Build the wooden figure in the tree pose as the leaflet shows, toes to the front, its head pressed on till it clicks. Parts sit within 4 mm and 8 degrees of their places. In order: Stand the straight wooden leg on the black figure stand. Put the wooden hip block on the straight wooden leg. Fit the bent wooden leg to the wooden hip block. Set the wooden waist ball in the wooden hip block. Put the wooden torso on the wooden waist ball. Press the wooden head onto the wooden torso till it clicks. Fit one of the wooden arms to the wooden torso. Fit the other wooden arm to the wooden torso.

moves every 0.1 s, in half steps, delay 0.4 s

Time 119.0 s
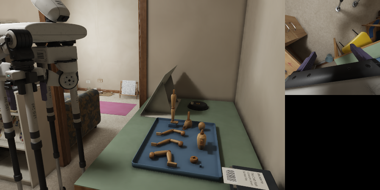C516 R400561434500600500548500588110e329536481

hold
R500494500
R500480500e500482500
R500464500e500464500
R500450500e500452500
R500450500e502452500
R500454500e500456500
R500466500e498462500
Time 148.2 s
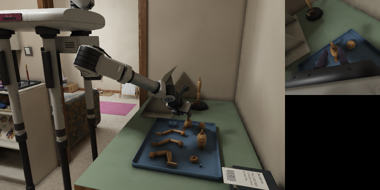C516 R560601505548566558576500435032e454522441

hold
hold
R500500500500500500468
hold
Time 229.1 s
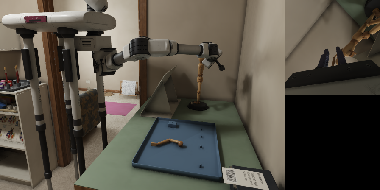C516 R608541565536535587435576497025e499515490

R470534446512536514500
R470534446514536514500
R468534446514534514500
R468536446512534514500
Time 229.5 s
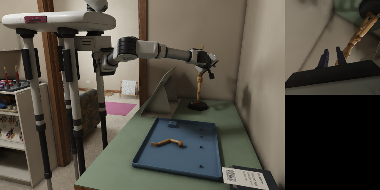C516 R603548554553532578429568520025e486515482

R466536446512534514500
R464536446512534514500
R462536444514536514500
R462536444512536514500
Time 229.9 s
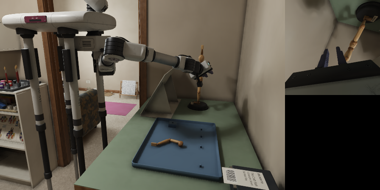C516 R597555543568532566431558544025e472515477

R460536444512536514500
R460536444512534514500
R458536444514534514500
R458536444512536514500
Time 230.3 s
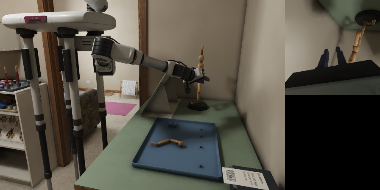C516 R590562532580534550440547565025e461515475

R458536444512536514500
R456536446512536514500
R456536444512536512500
R454536444512536512500
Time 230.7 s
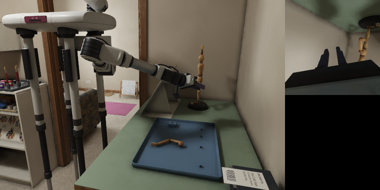C516 R581570520587538532454534582025e450515474

R454536444512536514500
R454536444512536514500
R454536446512536512500
R452536444512536512500
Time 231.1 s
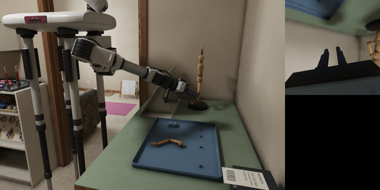C516 R572577509589545513474524594025e441516474

R452536444512536512500
R452536444510536512500
R452538444512538512500e482502504
R452538444512538512500e486498504
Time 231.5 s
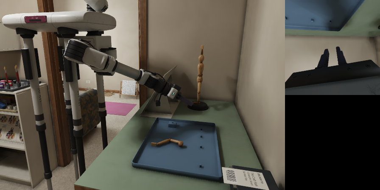C516 R563584497585552495498514599025e434517474

R452536446510536512500
R450536448510536512500
R448536448510536512500
R450534452510536510500e492502502
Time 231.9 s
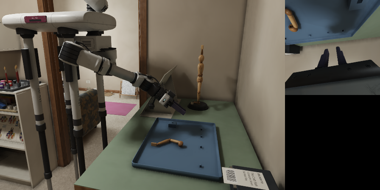C516 R553592486577560478522506597025e428519475

R454532460510532510500
R462526470508526508500
R472518478506518506500
R486510490
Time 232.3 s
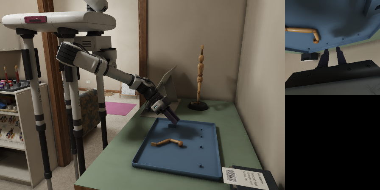C516 R542599475565568465546502589025e425520475

R496504496500504502500
R500500500
hold
hold
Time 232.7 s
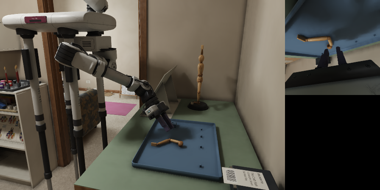C516 R534605468554573458562500579025e424520476

R512520490
R524538482
R532548476502502500500e538540482
R530544476
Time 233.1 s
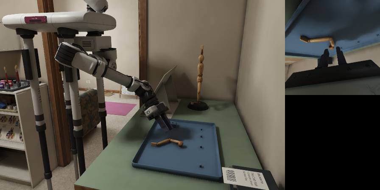C516 R534605468552574457563500577025e424520476

R524534480
R516524486
R508512492
hold
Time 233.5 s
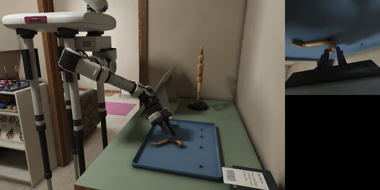C516 R539612464552574457564500577025e428526473

R500500500
R500500500500500500475
hold
hold
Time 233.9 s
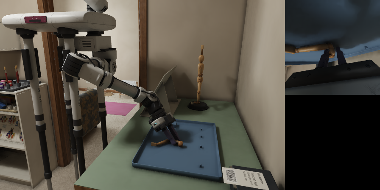C516 R542617461552574457564500577025e432531471

hold
hold
hold
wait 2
R502476504498498502500
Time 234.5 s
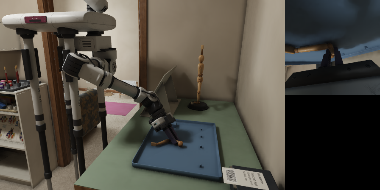C516 R542617461552574457564500577013e432531471

R504456506494494502500
R508450510490490504500e512448510
R514458514488486504500
R520464522482480506500
R522464526478474508500e514480504
R524462530476472510500e510490500
R526460532474470510500e506498498
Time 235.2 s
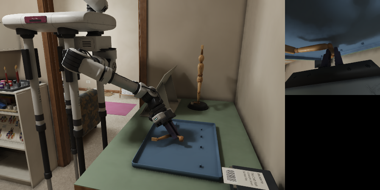C516 R542610463552573456561504579013e433525472

R526460532474472508500e506498498
R526460532474472508500e506500498
R524460532474472508500e508498500
R524460532474470510500e508500500
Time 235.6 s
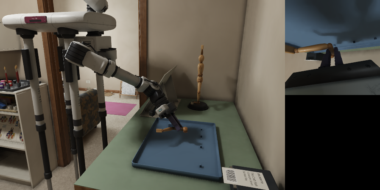C516 R547602468556570455546518587013e436519473

R526460534474470510500e512498500
R526460534474472508500e512500498
R524462534474472508500e512496500
R524462534474470510500e512498500
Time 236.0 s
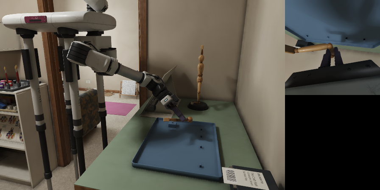C516 R552594474561565455527537589013e438519473

R526462534476470510500e512496500
R526462532476470510500e512498500
R526462532476470510500e514496502
R524464534476470510500e512500500
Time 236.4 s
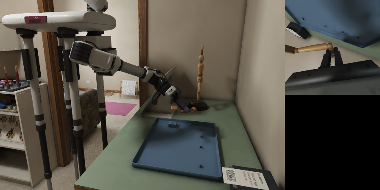C516 R557586481566561456506554584013e440518473

R524464534476470510500e516496502
R524464534476470510500e514498500
R524464534476470510500e516500500
R524466536476470510500e518502500
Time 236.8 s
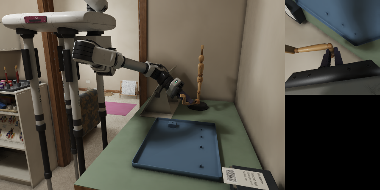C516 R562578488570559460484567572013e443517473

R524468538476470510500e520500500
R522470538476470508500e520502500
R522470538476470508500e522502500
R520470538474470508500e524506500
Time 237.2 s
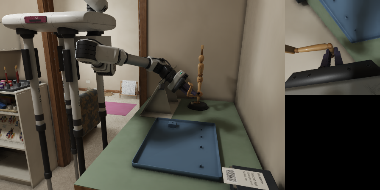C516 R567571495574558466465576554013e446517473

R520472542474470508500e528504502
R518474542474472508500e526492504
R518472544476472508500e526498502
R518472546474470508500e528496504
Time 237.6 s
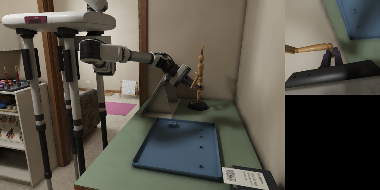C516 R572565503577558472450581531013e450517473

R516476546474470508500e528494506
R516476546474472506500e532500504
R514474548474472506500e532496506
R514476550474472506500e534498506
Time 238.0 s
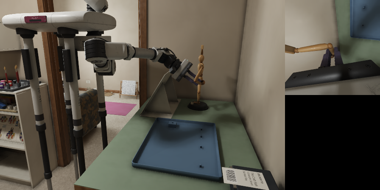C516 R576559512578558477442581505013e455516474

R512476552472470506500e534500506
R510478552472470506500e532496508
R510478552472472504500e536502508
R508478554474472504500e536500510
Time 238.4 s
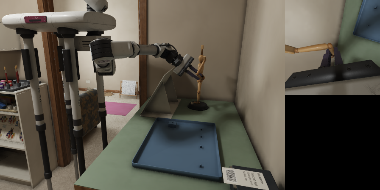C516 R579554521579558483439576478013e461516474

R508478554474472504500e538498512
R506476554472472502500e540502512
R504478556472472502500e538496514
R502480554472472502500e538498516
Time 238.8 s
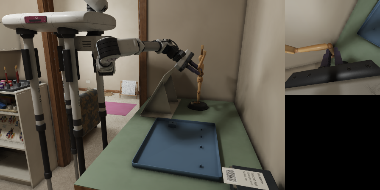C516 R581549532580559488444567451013e468515476

R502480550474474502500e538504514
R500482546478478502500e532500514
R500486536482482500500e520488514
R498490526486488500500e512486510
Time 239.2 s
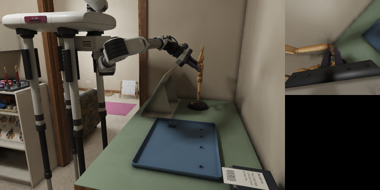C516 R582545543581559493454554429013e476515478

R498494512494494500500e506492506
R500498504
hold
hold
